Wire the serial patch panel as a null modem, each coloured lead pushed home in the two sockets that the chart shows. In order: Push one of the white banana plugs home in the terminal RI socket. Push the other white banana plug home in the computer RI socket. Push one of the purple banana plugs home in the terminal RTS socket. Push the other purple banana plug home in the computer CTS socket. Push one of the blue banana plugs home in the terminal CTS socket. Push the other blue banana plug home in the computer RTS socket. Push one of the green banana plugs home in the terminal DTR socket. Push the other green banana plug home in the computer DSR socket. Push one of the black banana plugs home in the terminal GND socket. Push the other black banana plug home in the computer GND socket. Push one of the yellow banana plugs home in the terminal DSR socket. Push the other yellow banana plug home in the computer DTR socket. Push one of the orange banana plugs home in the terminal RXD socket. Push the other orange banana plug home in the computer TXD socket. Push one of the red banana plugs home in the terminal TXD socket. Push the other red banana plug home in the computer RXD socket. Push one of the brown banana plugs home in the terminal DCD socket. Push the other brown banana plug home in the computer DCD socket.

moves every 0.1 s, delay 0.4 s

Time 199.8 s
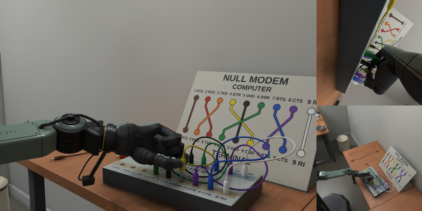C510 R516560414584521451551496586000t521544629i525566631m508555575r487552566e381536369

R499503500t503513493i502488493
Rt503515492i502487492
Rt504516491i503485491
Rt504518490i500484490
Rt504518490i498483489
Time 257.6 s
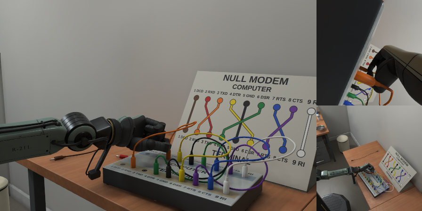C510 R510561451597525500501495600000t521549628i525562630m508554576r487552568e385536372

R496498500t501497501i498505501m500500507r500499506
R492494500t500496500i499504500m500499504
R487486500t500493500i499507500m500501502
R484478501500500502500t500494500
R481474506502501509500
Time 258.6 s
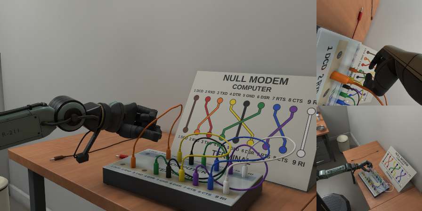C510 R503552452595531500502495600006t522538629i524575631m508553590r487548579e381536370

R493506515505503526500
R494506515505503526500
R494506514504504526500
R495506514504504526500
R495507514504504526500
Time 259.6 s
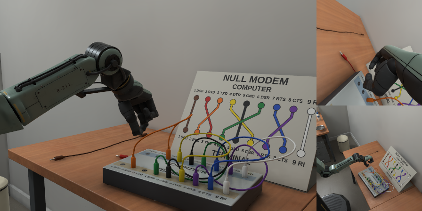C510 R490557468529596500524492597007t522538629i524575631m508553590r487548579e406531388

R491523516503503517500
R493519512503502511500
R496511507502501505500
hold
hold
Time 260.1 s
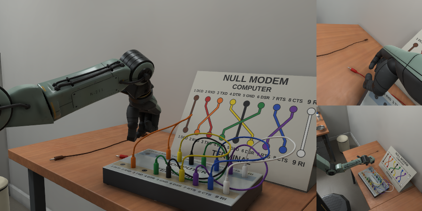C510 R484566477482598508533499594007t522538629i524575631m508553590r487548579e419525395

hold
R494508502
R488517505500501500500
R485521506
R488520505
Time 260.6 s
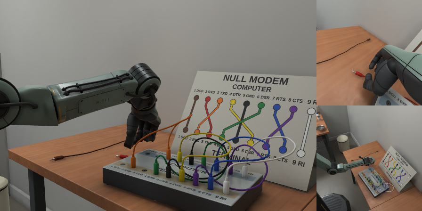C510 R482571481472596510535500594007t522538629i524575631m508553590r487548579e421523396

R493517503
R496514501
R499507500
hold
R500502500t500504501i501496500
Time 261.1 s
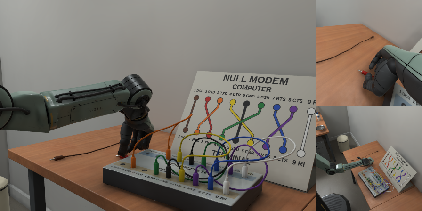C510 R477579483473596511536500593007t522538629i524575631m508553590r487548579e417525396

Rt500505501i501495500
hold
Ri500495500
Rt500497500i500499500
Rt500504498i501494497m500500498r500500499
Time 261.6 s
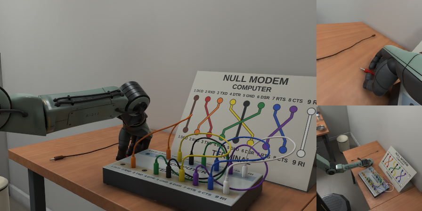C510 R476582483473596511536500593006t522539628i524574631m508553590r487548579e416525396

Rt501510494i502489493m500499496r500500496
Rt502516492i503485491
Ri503487493m500500496r500500496
Rt502516493i503486493m500500496r500500497
Rm500500496r500500497
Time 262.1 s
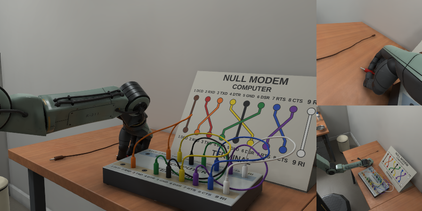C510 R476582483473596511536500593000t523542628i525569630m508553589r487548579e416525396

Rm500500496r500500497
Rm500500496r500501497
R499494500499501498500
R498482501497501495500m500500496r500501497
R494470505495501490500t502513493i503487492m500501497
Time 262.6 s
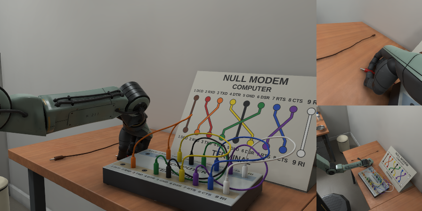C510 R476582483473596511536500593000t522544627i525567630m508552583r487548573e416525396

R489462509493501485500t502515492i503485491r500501498
R484460512491502481500m500502499
R482459515490502479500t502517491i500484490m500501499r499502499
R481459516490502478500i501484491
R481459516489502477500
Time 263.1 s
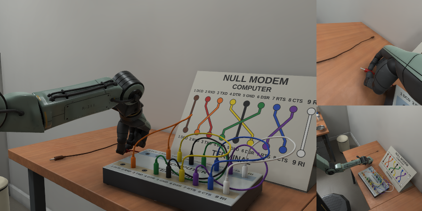C510 R475575484481598507537501593000t523544628i526567630m508552577r487550569e413527396

R481459516489502477500
R481460516489502478500
R481461516489503478500
R482461516489503477500
R482463516489502477500
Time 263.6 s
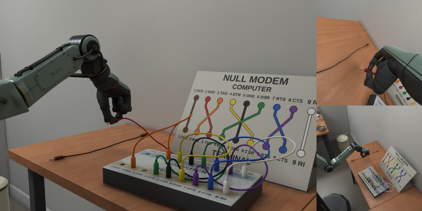C510 R467553491521597489542501591000t522544628i526567630m508554576r486552568e402528402

R483466515490502479500
R485470513491502482500
R487474511492502484500
R488477510492501485500t504514492i502488493r500500499
R488478510493501485500t503512494i501490495
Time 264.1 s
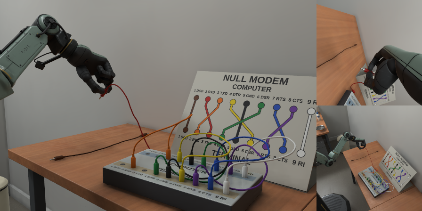C510 R459530499558576469547500588000t522544628i525566630m508554576r486552568e393524415

R488480508493501485500t503508496i500494497m500500499
R488482504493502485500t502508496
R489489493494502487500
R490503475495501491500
R493515458497500494500t502510494i502493496m500500501
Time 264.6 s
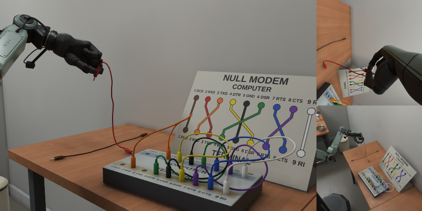C510 R452514504576549457549498587000t523544629i527566630m508554576r486552567e386519424

R495523449t502512493i502491495r500500501
R497527446t502514493i502489494
R499528447t502515492i502487493
R503527448t502517491i502486492
R510526447t503517490i502485491
